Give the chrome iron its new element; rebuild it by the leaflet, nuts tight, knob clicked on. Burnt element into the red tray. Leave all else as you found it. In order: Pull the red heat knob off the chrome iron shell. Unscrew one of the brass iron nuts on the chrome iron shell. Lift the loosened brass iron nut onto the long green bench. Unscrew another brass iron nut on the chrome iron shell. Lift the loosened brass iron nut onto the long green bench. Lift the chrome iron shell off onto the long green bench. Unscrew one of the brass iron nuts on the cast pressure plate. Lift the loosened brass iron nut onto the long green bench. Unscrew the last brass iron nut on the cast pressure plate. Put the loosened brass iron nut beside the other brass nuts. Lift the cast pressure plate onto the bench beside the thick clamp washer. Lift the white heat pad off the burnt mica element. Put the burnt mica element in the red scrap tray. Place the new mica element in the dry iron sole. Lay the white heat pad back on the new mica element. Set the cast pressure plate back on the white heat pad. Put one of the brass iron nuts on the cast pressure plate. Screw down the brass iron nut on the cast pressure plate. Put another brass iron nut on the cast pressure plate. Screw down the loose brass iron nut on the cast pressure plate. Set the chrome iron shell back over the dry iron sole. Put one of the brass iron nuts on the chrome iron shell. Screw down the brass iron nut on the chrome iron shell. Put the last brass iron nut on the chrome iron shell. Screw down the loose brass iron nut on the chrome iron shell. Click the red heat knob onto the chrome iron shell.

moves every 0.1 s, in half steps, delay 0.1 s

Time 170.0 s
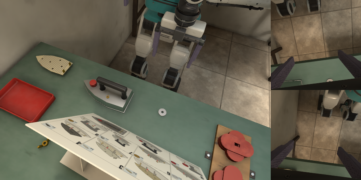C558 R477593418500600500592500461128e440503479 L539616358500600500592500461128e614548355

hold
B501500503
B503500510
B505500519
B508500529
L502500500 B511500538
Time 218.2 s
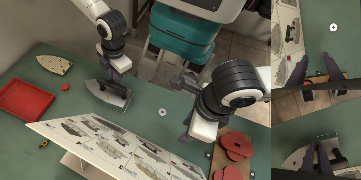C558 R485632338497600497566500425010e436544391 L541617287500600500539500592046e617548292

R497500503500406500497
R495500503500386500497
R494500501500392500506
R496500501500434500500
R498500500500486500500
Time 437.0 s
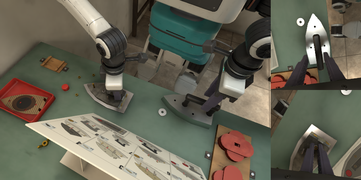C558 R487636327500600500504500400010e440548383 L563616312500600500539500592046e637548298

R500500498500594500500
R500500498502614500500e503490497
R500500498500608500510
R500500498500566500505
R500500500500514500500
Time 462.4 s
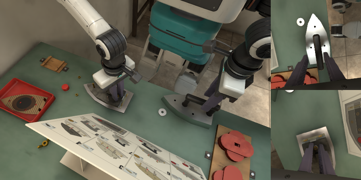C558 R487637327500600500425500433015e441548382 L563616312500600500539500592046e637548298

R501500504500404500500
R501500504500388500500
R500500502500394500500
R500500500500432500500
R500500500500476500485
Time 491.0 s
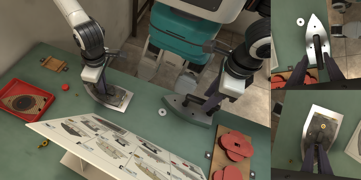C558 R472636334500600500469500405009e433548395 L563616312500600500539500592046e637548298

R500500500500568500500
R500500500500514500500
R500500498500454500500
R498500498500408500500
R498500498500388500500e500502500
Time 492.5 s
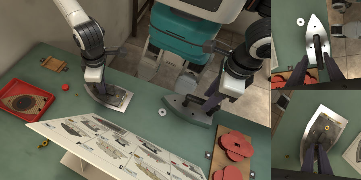C558 R472636334500600500489500401009e433549395 L563616312500600500539500592046e637548298

R502500502500608500506e502494498
R502500500500566500500
R500500500500514498500
R500500498500454498500
R500500498500408500500
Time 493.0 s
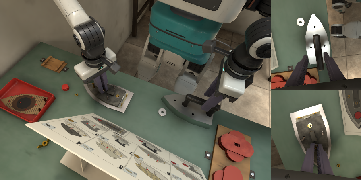C558 R472636334500600500427501431009e433548395 L563616312500600500539500592046e637548298

R500500498500388500500e502500498
R500500498498392500492
R500500498498432500500
R500500500500476500500
hold
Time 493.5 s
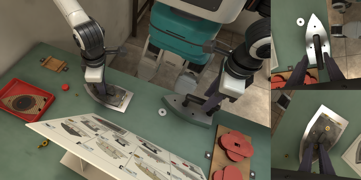C558 R472636334500600500503500400010e433549395 L563616312500600500539500592046e637548298

R500500500500508500500
R500500502500550500496
R500500502500594500500e502496498
R500500502502614500504
R500500502500608500510
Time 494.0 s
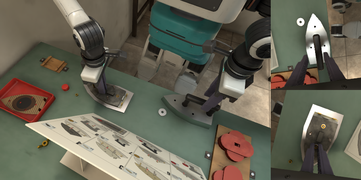C558 R472636334500600500469500405009e433549395 L563616312500600500539500592046e637548298

R500500500500566500506
R500500500500514500500e502492500
R500500498500454500500
R500500500500406500500
R498500498500388500500
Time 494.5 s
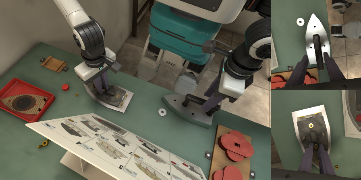C558 R472636334500600500437500422015e433548395 L563616312500600500539500592046e637548298

R498500498500392500492
R500500498500432500500
R500500500500476500500
hold
R500500500500510500500e502494498
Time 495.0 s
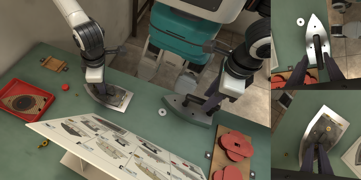C558 R472636334500600500506500400010e433550395 L563616312500600500539500592046e637548298

R500500502500550500490e502488500
R500500502500594500500
R500500502500612500500
R502500502500608500510
R500500500500568500505
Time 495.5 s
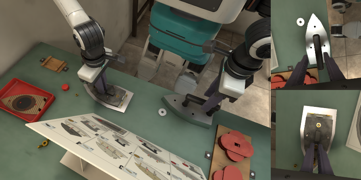C558 R472636334500600500449500414010e433548395 L563616312500600500539500592046e637548298

R500500500500514500500
R500500498500454500500
R500500498500406500500e500498500
R500500498500386500500
R500500498500392500492
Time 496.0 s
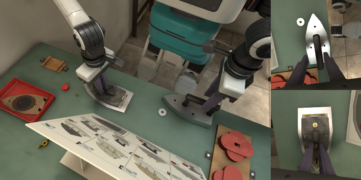C558 R472636334500600500455500411015e433548395 L563616312500600500539500592046e637548298

R500500500500434500500
R500500500500476500500
hold
R500500500502508500497
R500500502502550500497
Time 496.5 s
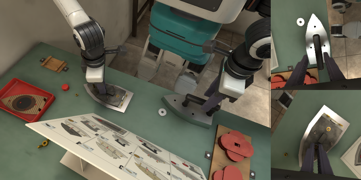C558 R472636334500600500506500400009e433549395 L563616312500600500539500592046e637548298

R500500502500594500497e500490502
R500500502500614500497
R500500502500608500506
R500500502500568500500
hold
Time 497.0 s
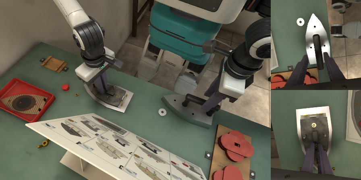C558 R472636334500600500433500426009e433548395 L563616312500600500539500592046e637548298

hold
hold
hold
hold
hold
R500500498500452500500
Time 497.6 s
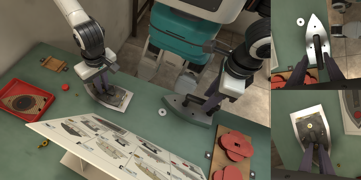C558 R472636334500600500426500433015e433548395 L563616312500600500539500592046e637548298

R500500498500402500500
R500502498500384500500e500502498
R500500498500392500492
R500500498500434500500
R500500500500476500500
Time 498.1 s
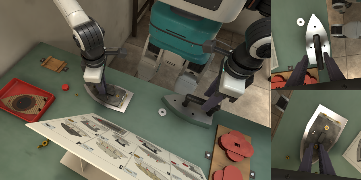C558 R472636334500600500501500400015e433549394 L563616313500600500539500592046e637547298

R500500500
R500500500500508500500
R500500500500550500500
R500500502500594500497
R500500502500614500497e500490502
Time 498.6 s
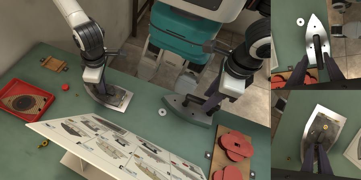C558 R472636334500600500480501402009e433549394 L563616312500600500539500592046e637547298

R500500502500608500506
R500500500500568500500
R500500500500516500500
R500500498500454500500
R500500498500406500500
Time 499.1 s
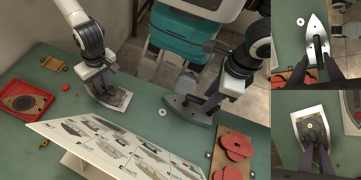C558 R472636334500600500431500428015e433548395 L563616312500600500539500592046e637548298

R500500498500386500500
R500500498500392500492e500498500
R500500500500434500500
R500500500500476500500
hold
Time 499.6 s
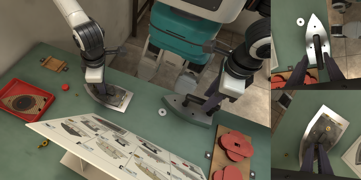C558 R472636334500600500505500400010e433549394 L563616312500600500539500592046e637548298

R500500500500508500500
R500500502500550500496
R500500502500594500500
R500500502500614500504
R500500502500608500510e502490500
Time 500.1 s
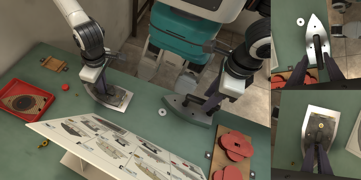C558 R472636334500600500459500409009e433549395 L563616312500600500539500592046e637548298

R500500500500566500506
R500500500500514500500
R500500498500454500500
R500500498500408500500
R500500498500388500500
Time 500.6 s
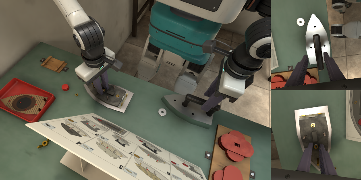C558 R472636334500600500445500416016e433548395 L563616312500600500539500592046e637548298

R498500500500392500492
R500500500500432500500
R500500500500476500500
hold
R500500500500508500500
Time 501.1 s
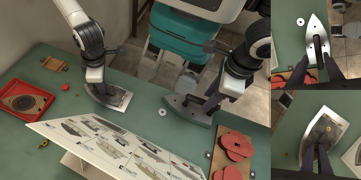C558 R472636334500600500506500400010e433550395 L563616312500600500539500592046e637548298

R500500502500550500490e502488500
R500500502500594500500
R500500502500614500500
R500500502500608500510
R500500502500566500505
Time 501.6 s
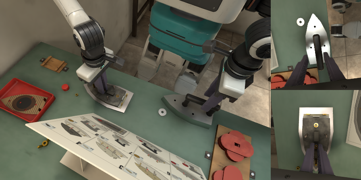C558 R472636334500600500440500420010e433548395 L563616312500600500539500592046e637548298

R500500500500514500500
R500500500500454500500
R500500498500408500500
R500500498500388500500e502498498
R500500498500392500492
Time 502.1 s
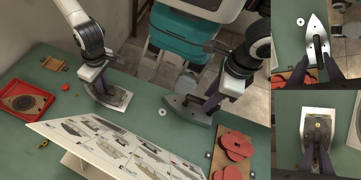C558 R472636334500600500464500407015e433549395 L563616312500600500539500592046e637548298

R500500498500432500500
R500500500500476500500
hold
R500500500500508500497
R500500500500550500497
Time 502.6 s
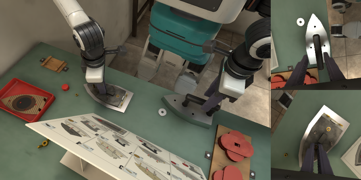C558 R472636334500600500504500400009e433549395 L563616312500600500539500592046e637548298

R500500502500594500497
R500500502500612500497e502496498
R500500502500608500506
R500500502500568500500
R500500500500514500500
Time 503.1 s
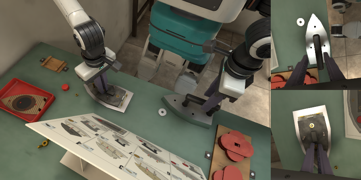C558 R472636334500600500429500430009e433548395 L563616312500600500539500592046e637547298

R500500500500454500500
R500500498500408500500e502500498
R498500498500388500500
R500500498500392500492
R500500500500432500500
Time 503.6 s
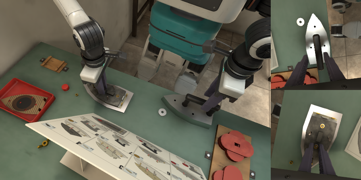C558 R472636334500600500485500401015e433549395 L563616312500600500539500592046e637548298

R500500498500476500500
R500500500
R500500500500508500500
R500500500500550500497e502490500
R500500502500594500497
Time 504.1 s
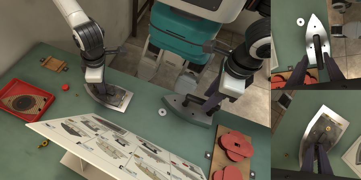C558 R472636334500600500498500400009e433550395 L563616312500600500539500592046e637548298

R500500502500612500497
R502500502500608500506
R500500500500568500500
hold
hold
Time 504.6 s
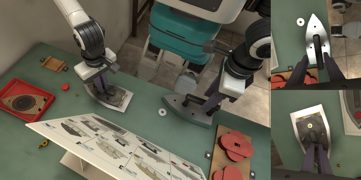C558 R472636334500600500426500433009e433548395 L563616312500600500539500592046e637548298

hold
R500500500
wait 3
R500500500500452502500
R500500500500404502500
R500500500500386500500e500498500
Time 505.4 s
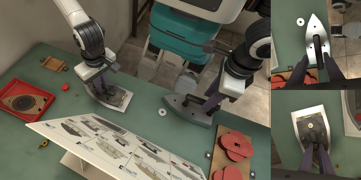C558 R472636334500600500437500423015e433549395 L563616312500600500539500592046e637548298

R500500498500392500492
R500500498500432500500
hold
hold
hold
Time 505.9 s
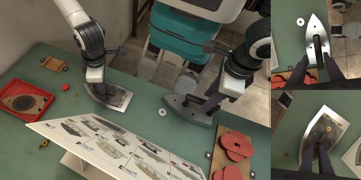C558 R472636334500600500505500400010e433549395 L563616312500600500539500592046e637548298

hold
R502500500500508500497
R502500502500548500497
R502500502500594500497
R502500502500614500497e500496500
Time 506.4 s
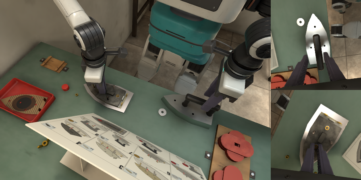C558 R472636334499600500489500401009e433549395 L563616312500600500539500592046e637548298

R502500502500608498506
R502500502500566498500
R502500500500514500500
R500500500500454500500
R498500498500408500500e500498500
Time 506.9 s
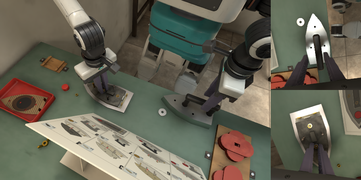C558 R473636334500600500427500431015e433549395 L563616312500600500539500592046e637548298

R498500498500388500500
R500500498500392500492
R500500498500432500500
R500498498500476500500
R500500500
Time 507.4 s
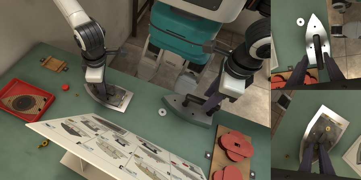C558 R472636334500600500503500400015e433549395 L563616312500600500539500592046e637547298

hold
hold
R500500500500508500497
R500500502500550500497
R500500502500594500497e500492502
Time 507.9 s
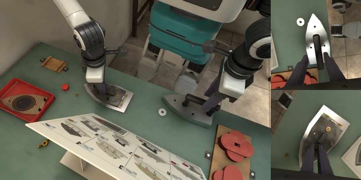C558 R472636334500600500503500400009e433549394 L563616312500600500539500592046e637547298

R500500502500612500497
R500500502500608500506
R500500502500568500500
R500500502500514500500
R500500500500454500500
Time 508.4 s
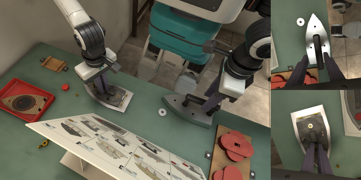C558 R472636334500600500426500432014e433548395 L563616312500600500539500592046e637548298

R498500498500408500500e500498500
R498500498500388500500
R500500498500392500492
R500502498500432500500
R500500498500476500500
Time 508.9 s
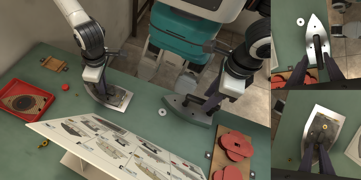C558 R472636334500600500494500400015e433549395 L563616312500600500539500592046e637548298

hold
R500500500500508500500
R500500502500550500496
R500500502500594500500e502490500
R502500502500612500500
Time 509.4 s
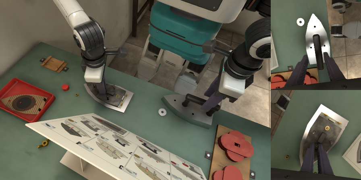C558 R472636334500600500489500401010e433549395 L563616312500600500539500592046e637548298

R502500502500608500510
R502500500500568500506
R502500500500514500500
R500500498500454500500
R500500498500408500500
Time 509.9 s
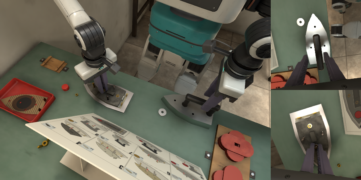C558 R472637334500600500427500432013e433548394 L563616312500600500539500592046e637548298

R498500498500388500500e498500502
R500500500500390498492
R500500500500432500500
R500500500500476500500
hold
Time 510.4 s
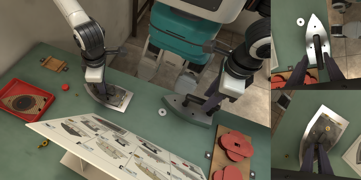C558 R472636334500600500503500400011e433549395 L563616312500600500539500592046e637548298

R500500500500510500500
R500500502500550500490
R500500502500594500500
R500500502500614500500e502490500
R500500502500608500510
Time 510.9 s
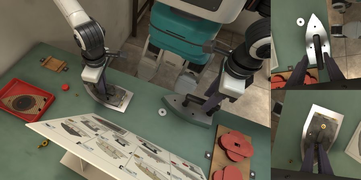C558 R472636334500600500468500405010e433549395 L563616312500600500539500592046e637548298

R500500502500566500505
R500500500500514500500
R500500498500454500500
R500500498500406500500
R500500498500388500500
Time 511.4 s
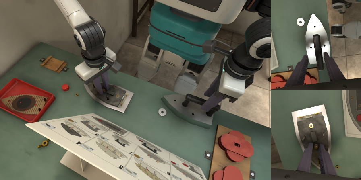C558 R472636334500600500437500422015e433548395 L563616312500600500539500592046e637548298

R500500498500392500492e500498500
R500500498500432500500
R500500500500476500500
hold
R500500500500508500497
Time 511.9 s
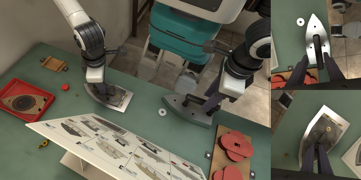C558 R472636334500600500505500400009e433549395 L563616312500600500539500592046e637548298

R500500502500550500497
R500500502500594500497
R500500502500614500497
R500500502500608500506e500496500
R500500502500566500500
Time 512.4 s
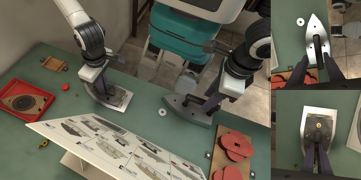C558 R472636334500600500449500414009e433549395 L563616312500600500539500592046e637548298

R500500500500522500500
R500500500
hold
hold
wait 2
R500500500500452500500
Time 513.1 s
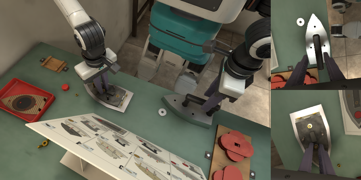C558 R472636334500600500426500433015e433548395 L563616312500600500539500592046e637548298

R498500500500404500500
R498500498500386500500e500500500
R500500498500392500492
R502500498500432500500
hold
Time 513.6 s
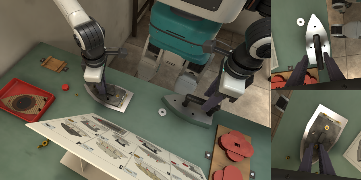C558 R472636334500600500500500400015e433549395 L563616312500600500539500592046e637548298

hold
R500500500500508500500
R500500502500550500497
R500500502500594500497
R500500502500612500497e502492500
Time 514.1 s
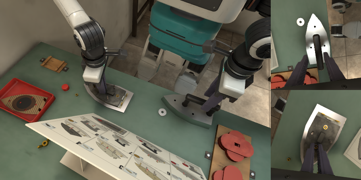C558 R472637334500600500478500402009e433549395 L563616312500600500539500592046e637548298

R500500502500608500506
R500500502500568500500
R500500500500514500500
R500500500500454500500
R500500498500408500500
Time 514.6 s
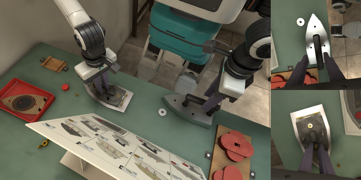C558 R472637334500600500431500428015e433548395 L563616312500600500539500592046e637548298

R500500498500388500500e500498500
R500500498500392500492
R500500498500432500500
R500500500500476500500
R500500500
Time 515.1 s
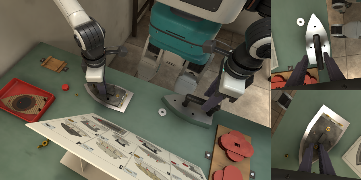C558 R472637334500600500504500400012e433549395 L563616312500600500539500592046e637548298

hold
hold
R500500500500508500496
R500500502500550500500
R500500502500594500500
R500500502500612500504e500496500
